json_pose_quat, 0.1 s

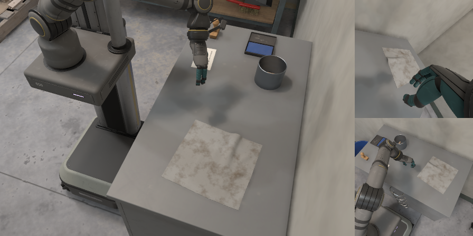R 49 501 146, 0 0 -100, 95 32 0, 28, tips 13 20 104, 18 59 105, 3 61 105. Camera 728 668 830, -58 -21 -79, -33 94 0
{"arm": {"position": [0.049, 0.501, 0.146], "rotation": [0.002, 0.585, 0.811, -0.001], "gripper": 0.028, "thumb": [0.013, 0.020, 0.104], "index": [0.018, 0.059, 0.105], "middle": [0.003, 0.061, 0.105]}}

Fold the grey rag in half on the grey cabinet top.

{"arm": {"position": [0.088, 0.513, 0.117], "rotation": [-0.001, 0.530, 0.848, 0.002], "gripper": 0.019, "thumb": [0.014, 0.028, 0.103], "index": [0.018, 0.053, 0.104], "middle": [0.003, 0.057, 0.105]}}
